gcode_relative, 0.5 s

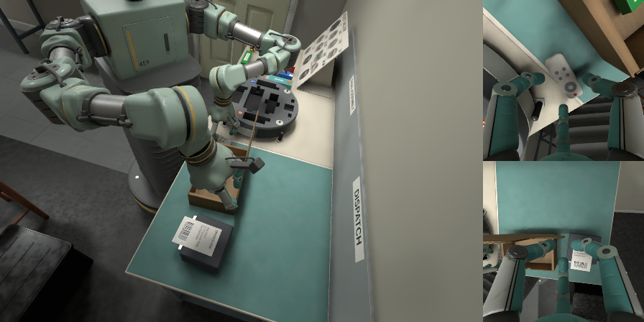R 690 -123 261, 22 31 -92, 16 -95 -28, 30, tips 0 -23 147, 19 11 147, -20 11 147. L 376 98 47, 0 0 -100, 40 -92 0, 67, tips 0 41 147, 36 -21 146, -36 -21 146. Base. Camera 863 -299 710, -40 45 -80, 63 76 11

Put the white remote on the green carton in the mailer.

T1 G91 G1 X0.0 Y0.0 Z0.0 A0.0 B0.0 C0.0 S29.7
T2 G91 G1 X0.3 Y0.0 Z-14.3 A0.0 B0.1 C0.8 S66.9
